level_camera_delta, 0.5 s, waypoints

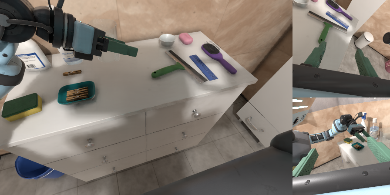R 196 46 140, -99 7 14, 14 -3 99, 110. L -53 187 311, 79 49 36, 52 -24 -82, 65. Camera 1230, 0 78 63, 100 0 0

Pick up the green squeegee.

R500500500 L618622613508510535500
